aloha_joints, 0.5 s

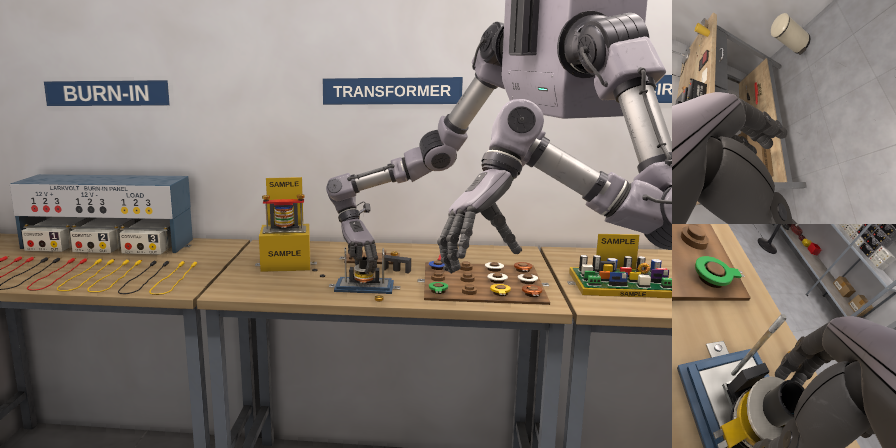R joints 15 29 54 60 -95 -127, 348 -446 61, 0 0 -100, -27 96 0, 57, tips 15 10 125, 24 82 126, 5 81 125, -12 41 60, -27 39 55. L joints -10 35 139 14 -100 15, 361 396 352, -16 28 -95, -99 -2 16, 96, tips 15 12 123, 26 -105 124, 5 -106 125, -16 -106 122, -40 -102 103. Torso joints 718. Base. Camera 806 1359 686, -20 -95 -26, -98 21 -2
[-0.170, 0.605, 2.426, 0.246, -1.751, 0.259, 1.00, 0.015, 0.012, 0.123, 0.026, -0.105, 0.124, 0.005, -0.106, 0.125, -0.016, -0.106, 0.122, -0.040, -0.102, 0.103, 0.258, 0.515, 0.939, 1.050, -1.653, -2.209, 0.59, 0.015, 0.010, 0.125, 0.024, 0.082, 0.126, 0.005, 0.081, 0.125, -0.012, 0.041, 0.060, -0.027, 0.039, 0.055, 0.718, 0.000, 0.000, 0.000]

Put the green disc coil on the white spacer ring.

[-0.170, 0.604, 2.426, 0.245, -1.752, 0.258, 1.00, 0.015, 0.012, 0.123, 0.026, -0.105, 0.124, 0.005, -0.106, 0.125, -0.016, -0.106, 0.122, -0.040, -0.102, 0.103, -0.125, 0.730, 1.497, 1.386, -1.386, -1.630, 0.76, 0.015, 0.002, 0.125, 0.025, 0.090, 0.126, 0.005, 0.090, 0.125, -0.012, 0.040, 0.064, -0.027, 0.038, 0.058, 0.718, 0.000, 0.000, 0.000]
